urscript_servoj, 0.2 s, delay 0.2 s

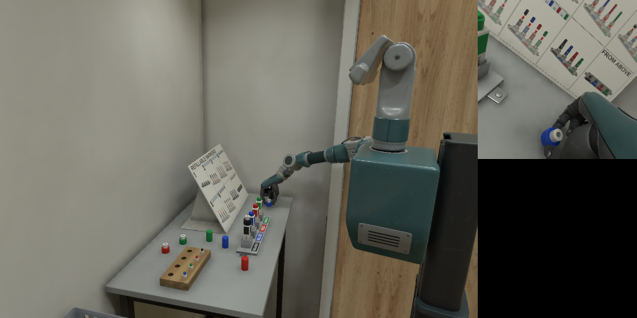R joints 68 72 -88 61 118 -40 -41, 564 -528 26, -1 0 -100, 97 25 -1, 11, tips 15 27 124, 16 63 126, 6 44 71, -10 40 62, -21 40 56. Torso joints 675. Base. Camera 1 799 617, 46 -85 -26, -88 -48 1
servoj([1.1878, 1.2617, -1.5275, 1.0679, 2.0521, -0.6919, -0.7155])
rq_move(225)
set_thumb([0.015, 0.027, 0.124])
set_index([0.016, 0.063, 0.126])
set_middle([0.006, 0.044, 0.071])
set_ring([-0.010, 0.040, 0.062])
set_little([-0.021, 0.040, 0.056])
set_torso([0.675])
set_base([0.000, 0.000, 0.0000])

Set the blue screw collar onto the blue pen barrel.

servoj([1.4032, 1.3606, -1.5800, 1.2827, 1.8595, -0.8014, -0.4656])
rq_move(255)
set_thumb([0.016, 0.042, 0.120])
set_index([0.017, 0.051, 0.122])
set_middle([0.007, 0.044, 0.066])
set_ring([-0.010, 0.041, 0.058])
set_little([-0.021, 0.040, 0.054])
set_torso([0.677])
set_base([0.000, 0.000, -0.0001])
